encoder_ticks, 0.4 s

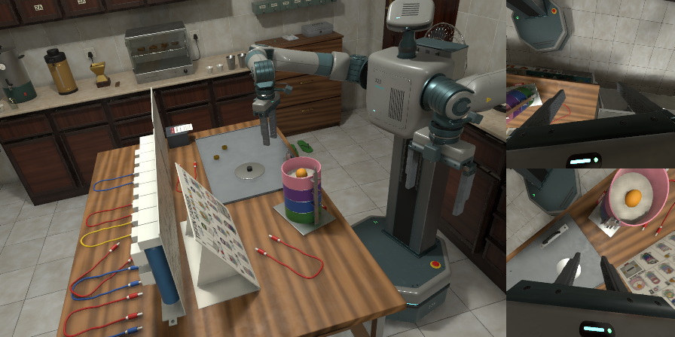R joints 106 29 -89 95 -76 96 -54, 610 -118 255, 0 0 -100, 85 53 0, 50. L joints -19 123 22 100 121 -85 21, 506 502 305, 0 0 -100, 0 100 0, 128. Torso joints 689. Base. Camera 1219 963 915, -37 -76 -53, -86 49 -11
3251,2375,1031,3130,1187,3144,1429,50,1836,3446,2297,3190,3420,1086,2283,128,689,0,0,2048

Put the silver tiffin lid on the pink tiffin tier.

3184,2498,1004,3186,1117,3106,1360,50,1836,3446,2296,3190,3419,1086,2282,128,689,0,0,2048
